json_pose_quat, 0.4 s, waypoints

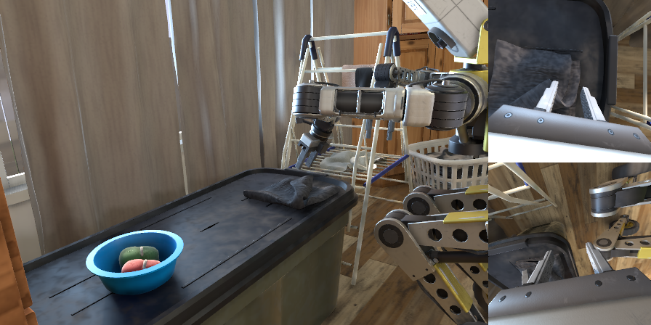R 319 -96 606, 0 21 -98, -100 0 0, 61. L 519 60 520, 47 3 -88, -13 -99 -11, 44. Camera -188 1173 917, 64 -72 -28, -76 -64 -7
{"right": {"position": [0.319, -0.096, 0.606], "rotation": [0.073, -0.702, 0.705, 0.073], "gripper": 0.061}, "left": {"position": [0.519, 0.060, 0.520], "rotation": [0.037, -0.967, 0.078, -0.240], "gripper": 0.044}}

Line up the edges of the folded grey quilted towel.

{"left": {"position": [0.528, 0.118, 0.546], "rotation": [-0.016, -0.950, 0.279, -0.140], "gripper": 0.049}}
